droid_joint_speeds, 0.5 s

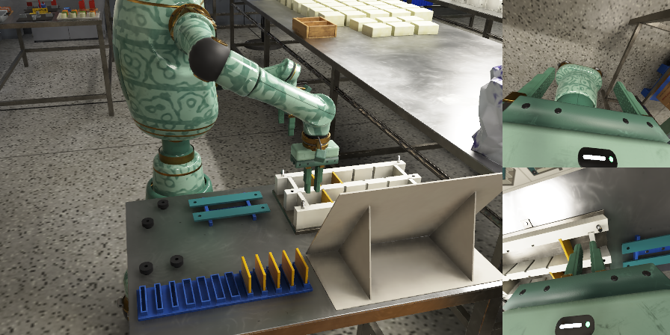R joints 62 97 -86 102 -113 72 76, 301 -559 914, 0 0 -100, -100 0 0, 15. L joints 28 -6 -37 87 63 -139 93, 411 13 836, 0 0 -100, 0 -100 0, 110. Torso joints 377. Base. Camera -110 -1563 1545, 21 86 -47, 97 -24 1

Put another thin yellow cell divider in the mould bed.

[0.06, 0.40, -0.41, -0.33, 0.55, -0.35, -0.79, 0.87, 0.00, 0.00, -0.01, -0.01, -0.01, 0.02, -0.01, 0.00, 0.003, 0.000, 0.000, 0.000]
